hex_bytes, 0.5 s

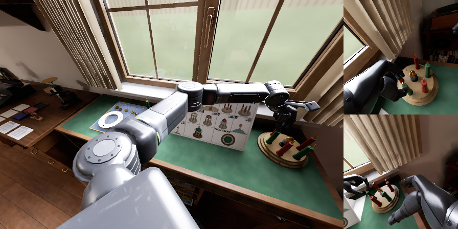R 603 384 115, -47 60 65, 83 4 56, 96, tips 15 -12 123, 21 106 124, 4 106 125, -13 107 122, -28 104 102. L 486 429 343, 14 96 -24, -91 3 -42, 30, tips 14 -24 124, 24 -69 126, 6 -69 125, -10 -40 65, -22 -39 58. Base. Head 54 41. Camera 582, -4 68 73, 100 5 0

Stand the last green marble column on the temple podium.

80080080080080080000080080080080080080080080080080080080080080080086B8FC54F8007E581D96F80A83A8008007C18008007C180180080080080C80080F800800800800800
